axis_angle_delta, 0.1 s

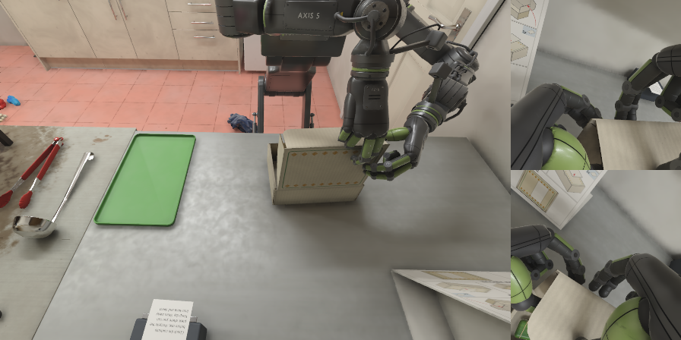R 582 54 231, -25 -1 -97, 97 6 -25, 56, tips 15 11 124, 24 82 126, 6 82 125, -10 40 66, -21 39 60. L 594 86 191, 3 -89 -46, -99 -9 10, 37, tips 14 -17 124, 23 -68 125, 6 -70 125, -10 -41 59, -21 -39 53. Base. Camera 952 -154 588, -63 0 -77, -1 100 1

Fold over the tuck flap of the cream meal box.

right position: 0.0 0.0 -0.1; rotation: -0.11 -0.97 -0.21 0.1; gripper: 5.3; thumb: 0.1 0.3 0.1; index: 0.1 0.0 -0.1; ring: 0.0 0.0 0.0; little: 0.0 0.0 0.0
left position: -0.3 4.1 1.8; rotation: 0.68 -0.33 -0.66 1.4; gripper: 6.5; thumb: 0.1 1.4 -0.2; index: 0.0 -1.3 0.0; middle: 0.0 -1.1 0.0; ring: 0.0 0.0 0.3; little: 0.0 0.0 0.3
base: 0.0 0.0 0.0
